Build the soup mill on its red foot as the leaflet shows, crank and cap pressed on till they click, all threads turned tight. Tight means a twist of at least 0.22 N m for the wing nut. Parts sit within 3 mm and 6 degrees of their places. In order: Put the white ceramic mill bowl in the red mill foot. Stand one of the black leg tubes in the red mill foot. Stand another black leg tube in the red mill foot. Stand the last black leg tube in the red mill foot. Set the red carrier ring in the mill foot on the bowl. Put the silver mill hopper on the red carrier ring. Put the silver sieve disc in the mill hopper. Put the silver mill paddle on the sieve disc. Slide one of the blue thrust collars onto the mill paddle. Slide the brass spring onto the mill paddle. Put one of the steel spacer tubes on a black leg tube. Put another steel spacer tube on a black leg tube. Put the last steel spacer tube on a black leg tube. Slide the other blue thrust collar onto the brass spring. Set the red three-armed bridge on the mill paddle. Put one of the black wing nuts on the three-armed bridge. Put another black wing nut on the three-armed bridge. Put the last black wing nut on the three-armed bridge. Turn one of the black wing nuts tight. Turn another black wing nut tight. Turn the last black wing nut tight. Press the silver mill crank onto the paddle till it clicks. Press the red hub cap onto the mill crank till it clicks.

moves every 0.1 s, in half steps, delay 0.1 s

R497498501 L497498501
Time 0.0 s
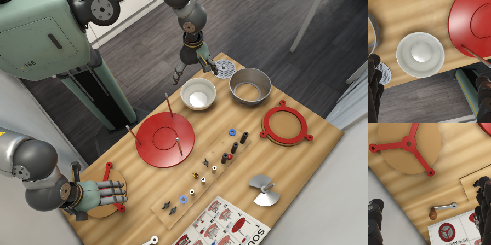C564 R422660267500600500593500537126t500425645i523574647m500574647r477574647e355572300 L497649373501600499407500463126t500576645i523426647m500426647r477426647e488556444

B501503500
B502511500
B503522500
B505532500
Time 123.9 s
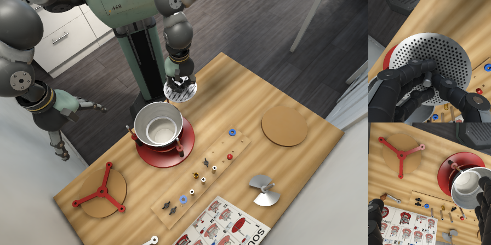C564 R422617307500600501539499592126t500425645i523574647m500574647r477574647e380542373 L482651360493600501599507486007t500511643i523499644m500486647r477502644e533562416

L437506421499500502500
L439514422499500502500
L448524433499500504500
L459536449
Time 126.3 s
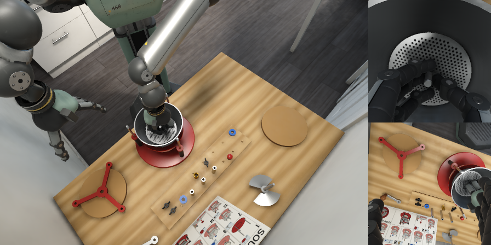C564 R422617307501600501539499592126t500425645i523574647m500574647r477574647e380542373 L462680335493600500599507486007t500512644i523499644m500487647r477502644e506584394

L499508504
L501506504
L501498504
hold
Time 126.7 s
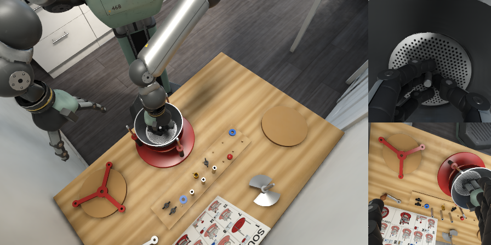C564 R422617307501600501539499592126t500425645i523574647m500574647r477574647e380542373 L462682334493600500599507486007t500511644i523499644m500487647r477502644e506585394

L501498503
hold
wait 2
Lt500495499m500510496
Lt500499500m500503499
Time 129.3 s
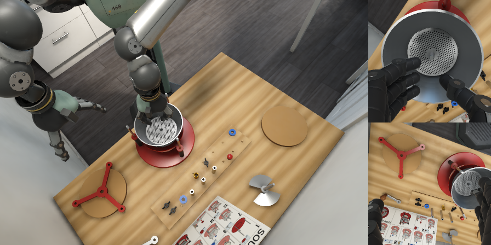C564 R422617306501600501539499592126t500425645i523574647m500574647r477574647e380542373 L462655334493600500599507486026t500523645i523479646m500479646r477480646e505570399

L501450504
L503474503
L501492503
hold
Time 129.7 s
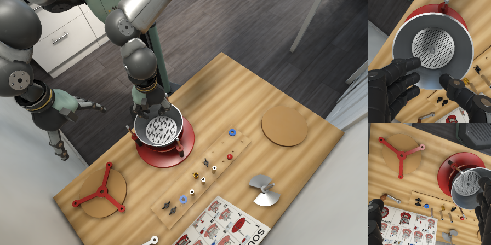C564 R422617307501600501539499592126t500425645i523574647m500574647r477574647e380542373 L462646335493600500599507486026t500523645i523479646m500479646r477480646e503563402

hold
hold
hold
L505500506
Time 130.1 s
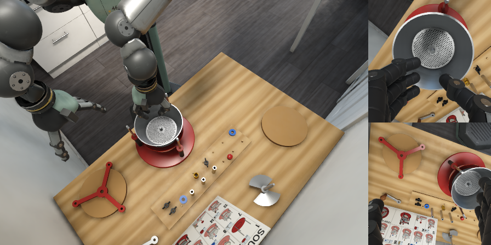C564 R422617307501600501539499592126t500425645i523574647m500574647r477574647e379542373 L462646335493600500599507486026t500523645i523479646m500479646r477480646e502563402

hold
hold
hold
L501498504
hold
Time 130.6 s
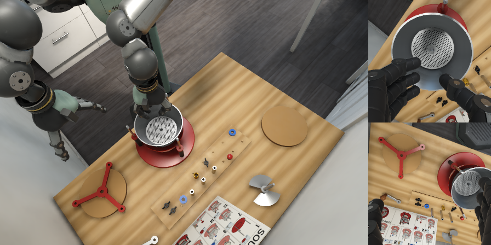C564 R422617307501600501539499592126t500425645i523574647m500574647r477574647e380542373 L462647335493600500599507486026t500523645i523479646m500479646r477480646e503563402

B503500500
B511499500
B521497500
B530496500
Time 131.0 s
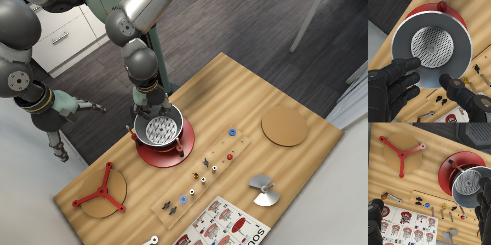C564 R423617305501600500539499592126t500425645i523574647m500574647r477574647e380542371 L463646333493600499599507486026t500523645i523479646m500479646r477480646e503563400

B538495500
B544495499
B546495499
B545495500
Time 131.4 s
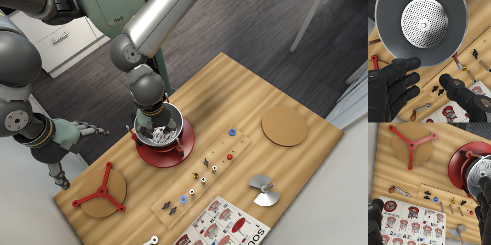C564 R428618284501600501539499592126t500425645i523574647m500574647r477574647e386542350 L468647312493600500599507486026t500523645i523479646m500479646r477480646e508563379

B541495500
B534496500
B527497500
B518497500
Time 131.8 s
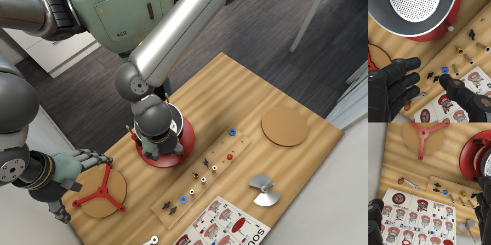C564 R432618270501600501539499592126t500425645i523574647m500574647r477574647e388541338 L472647298493600500599507486026t500523645i523479646m500479646r477480646e512562367

B508499499
hold
hold
hold
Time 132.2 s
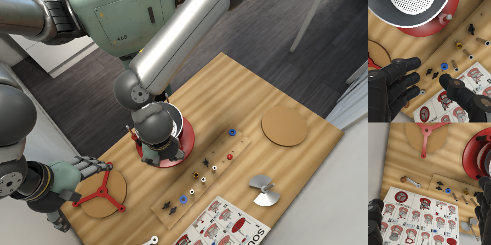C564 R432617268501600501539499592126t500425645i523574647m500574647r477574647e389541334 L472646296493600500599507486026t500523645i523479646m500479646r477480646e513562363

hold
hold
hold
hold
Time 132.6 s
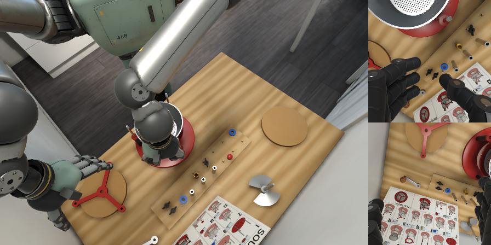C564 R432618267500600501539499592126t500425645i523574647m500574647r477574647e390542334 L472647296493600500599507486026t500523645i523479646m500479646r477480646e513563362

hold
hold
Lr500499500
Lt500506502i500490503m500494502r500490503
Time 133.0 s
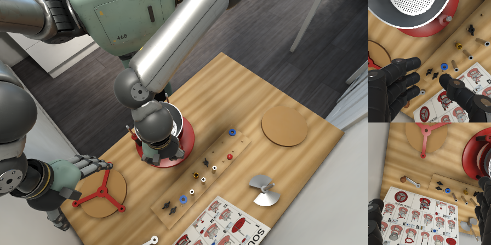C564 R432617268501600501539499592126t500425645i523574647m500574647r477574647e389541334 L472646296493600500599507486026t500523645i523479646m500479646r477480646e513563362

Lt500523505i500464504m500477505r500464504
Lt500541503i500437494m500460503r500437494
Lt500546498i500433482m500456498r500433482
Li500454480m500468495r500453480
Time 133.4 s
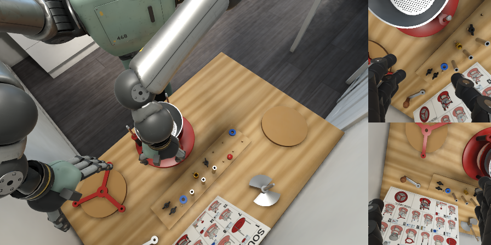C564 R432617267501600501539499592126t500425645i523574647m500574647r477574647e390542334 L472647296493600500599507486095t500555650i523422645m500443651r477422645e513563362

Lt500520495i500478486
Li500490492r500491493
Lr500496496
L503500503t500501499m500501500
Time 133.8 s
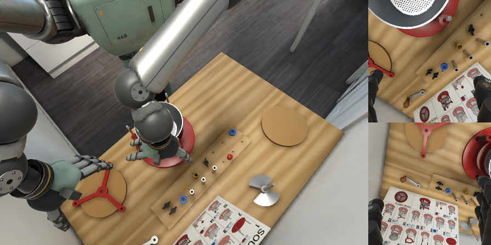C564 R432617268501600501539499592126t500425645i523574647m500574647r477574647e390542334 L472647296493600500599507486126t500574646i523399630m500427647r477399631e513563362

L519504500498502499500t500497499m500505500
L537510497t500493500m500508500
L545512496496502501500t500491500m500510500
L548512494494502500500t500489500m500510500
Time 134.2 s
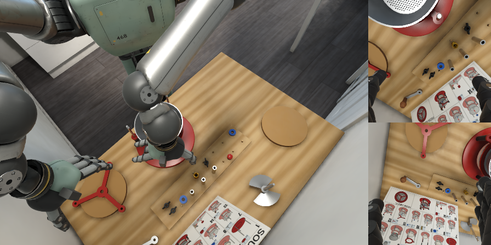C564 R432617268501600501539499592126t500425645i523574647m500574647r477574647e390542334 L478649294493600498599507484115t500568645i523397629m500435647r477401633e517563363

L548512494496502501500t500491500m500511500
L548514494496502499500t500493500m500511500
L546514494496504499500t500494500m500511500
L545514496496504499500t500494499m500511499
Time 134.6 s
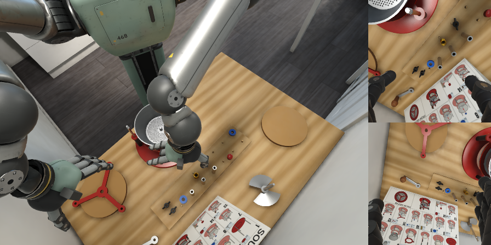C564 R432617268501600501539499592126t500425645i523574647m500574647r477574647e390542334 L489652292493600495598506482092t500558646i523397629m500448647r477401633e524565364

L548512494496502501500t500493499m500511495
L548512494494502500500t500492499m500511490
L548512494t500492500m500511487
L546512494496502499500t500491497m500510488
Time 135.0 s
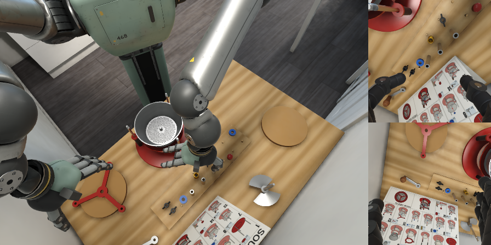C564 R432617268501600501539499592126t500425645i523574647m500574647r477574647e389542334 L499655290493599492598505480069t500551645i523397629m500464637r477401633e530567366

L546512494496502501500t500491494m500510493
L546514494496504501500t500491491m500510497
L546514494494504498500t500491488m500506499
L548512494494502498500t500490489m500505500
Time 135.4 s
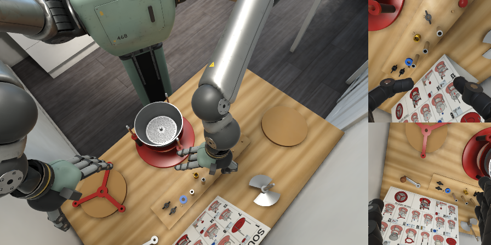C564 R432617268501600501539499592126t500425645i523574647m500574647r477574647e390542334 L509658288494599489597504478046t500538636i523397629m500475631r477401633e535569367

L545512496496502501500t500490492m500503500e515506505
L545512496496502501500t500492496
L546512494496502501500t500493499
L546512494496502501500t500494501
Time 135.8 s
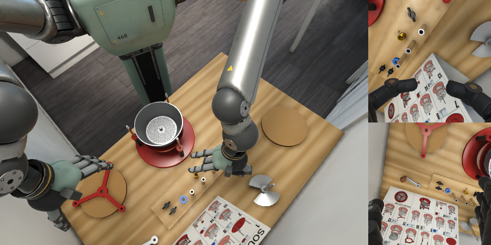C564 R432617268501600501539499592126t500425645i523574647m500574647r477574647e389541334 L518661287493599486597503476033t500529628i523397629m500478631r477401633e539569369

L546512494496502499500r500498498
L546514494494502498500
L544514493494504500500e519528500
L546512494r500495495e519532500
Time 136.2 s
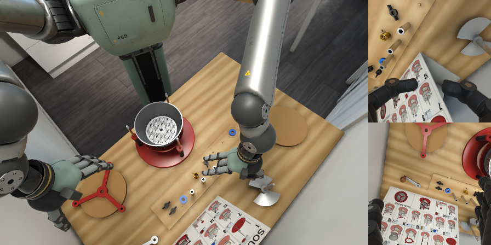C564 R432617268501600501539499592126t500425645i523574647m500574647r477574647e389541334 L528664284493598483597502474029t500524629i523397629m500478631r477403634e543572370

L548512494496502501500e513524498
L546512494496502501500
L546514494496502499500
L544514493494502498500e510532495
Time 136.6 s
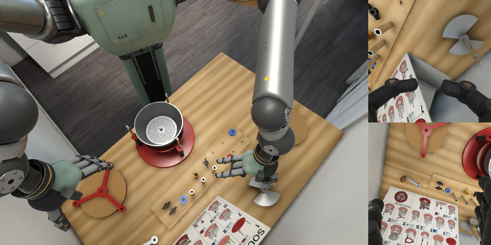C564 R432617268500600501539499592126t500425645i523574647m500574647r477574647e389541334 L540668282492598480596502472028t500524629i523397629m500478631r477402633e547577371

L544512493494502500500
L546512494496502501500
L546512494496502501500
L544512495496502501500
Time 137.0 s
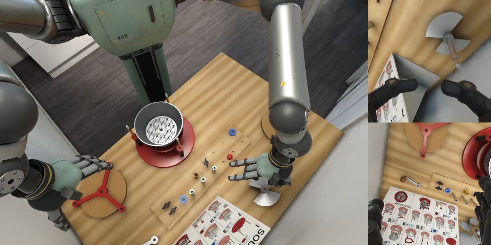C564 R432617268500600501539499592126t500425645i523574647m500574647r477574647e389541334 L549670280492597477596501471028t500524629i523397629m500478631r477402633e550581371

L542510494496502499500e501532492
L538510493496502499500
L524508497
hold
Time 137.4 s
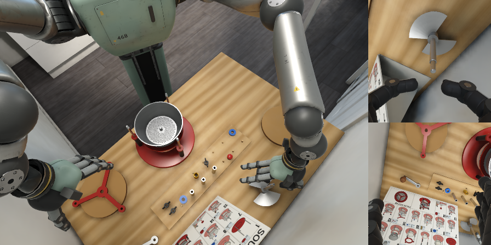C564 R432617268500600501539499592126t500425645i523574647m500574647r477574647e389541334 L558673278491596475595500469028t500524629i523397629m500478630r477402633e551587371

L499498504498500499500
L496498505
hold
hold
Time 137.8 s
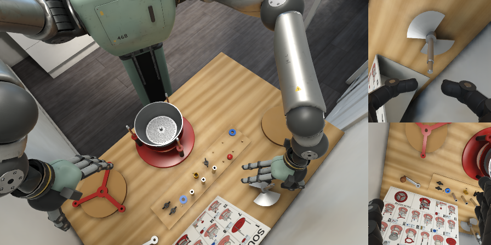C564 R432617268500600501539499592126t500425645i523574647m500574647r477574647e389541334 L558673278492596474595500469028t500524629i523397629m500478630r477402633e552587371

L499510504
L496524505
L496534505
L499534504
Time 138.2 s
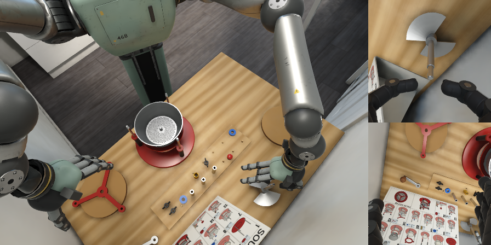C564 R432617268500600501539499592126t500425645i523574647m500574647r477574647e389541334 L558678278492596474595500469028t500524629i523397629m500478630r477402633e552589371

L499534504
L499534504
L499534504
L499532504
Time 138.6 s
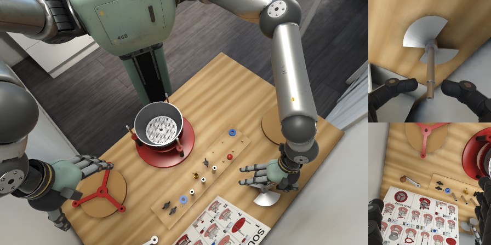C564 R432617268500600501539499592126t500425645i523574647m500574647r477574647e389541334 L558685279492596474595500469028t500524629i523397629m500478630r477402633e552593370

L497518503
hold
hold
Lt500499500m500501500
Lt500496500m500505500
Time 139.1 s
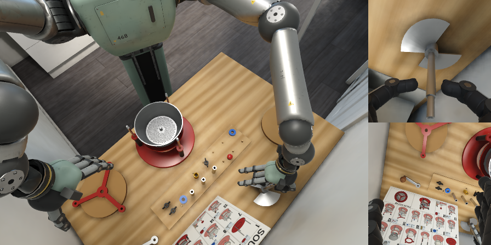C564 R432617268500600501539499592126t500425645i523574647m500574647r477574647e389541334 L558689279492596474595500469028t500524629i523397629m500478630r477402633e552596370

Lt500495500
Lm500505500
Lt500497500m500505500
Lt500497500m500505500
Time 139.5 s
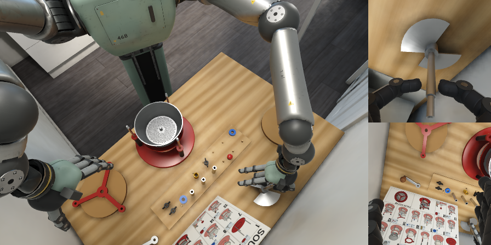C564 R432617268500600501539499592126t500425645i523574647m500574647r477574647e389541334 L558689279492596474595500469019t500520629i523397629m500483630r477402633e552596370

Lt500497499m500505500
Lt500496499m500505500
Lt500496499m500505500
Lt500496500m500505500
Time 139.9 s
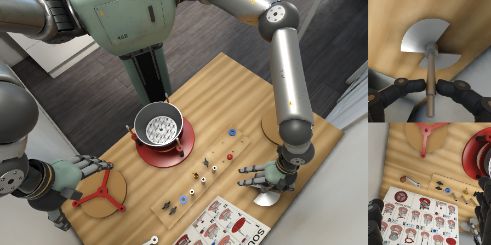C564 R432617268500600501539499592126t500425645i523574647m500574647r477574647e389541334 L558688279492596474595500469009t500516629i523397629m500489631r477402633e552596370

Lt500500499m500502498
Lt500497497i500503502m500507495r500498498
Lt500493495i500506505m500512492r500501501
L499498502t500492495i500506505m500513492r500504503
L499496502t500491496i500506505m500513493r500505504
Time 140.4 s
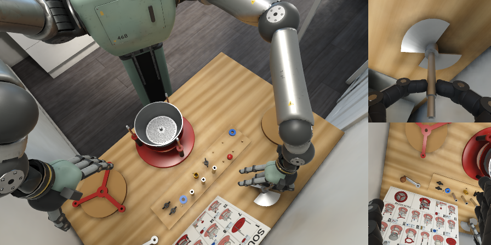C564 R432617268500600501539499592126t500425645i523574647m500574647r477574647e389541334 L558689279492596474595500469007t500515628i523402633m500491630r477404635e552596370

L499482504i500506505r500505504
L499468504i500507505r500505503
L499462504i500507505r500503502
L498466506m500514492r500503502
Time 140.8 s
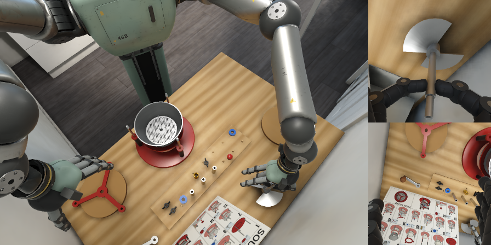C564 R432617268500600501539499592126t500425645i523574647m500574647r477574647e389541334 L558684279492596474595500469006t500514628i523409639m500490630r477411640e552593371

L499476504i500505503r500504503
hold
Li500502501r500501500
Li500502501r500498499
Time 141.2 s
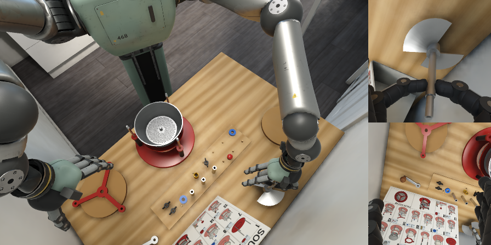C564 R432617268500600501539499592126t500425645i523574647m500574647r477574647e389541334 L558681279492596474595500469006t500515629i523414642m500491631r477414642e552591371

L499496504
Li500503501m500514491
L497494503
Li500503501
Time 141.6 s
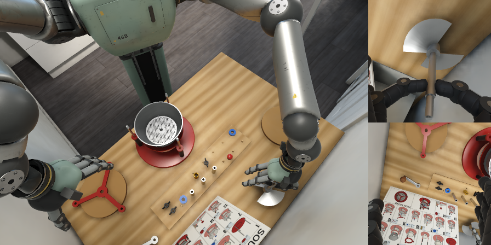C564 R432617268500600501539499592126t500425645i523574647m500574647r477574647e389541334 L558681279492596474595500469006t500515629i523418643m500491631r477413641e552591371

Li500504502
L497496503
hold
hold
L479482514
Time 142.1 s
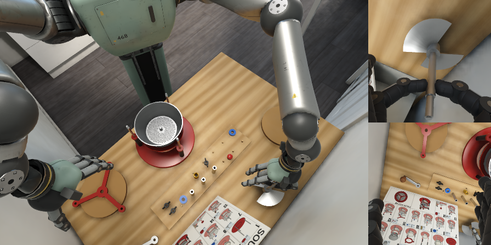C564 R432617268500600501539499592126t500425645i523574647m500574647r477574647e389541334 L558681279492596474595500469006t500515629i523421645m500491631r477413641e552591371

L457466528
L439450540500502500500
L429444547
L422438547501502503500e511454526
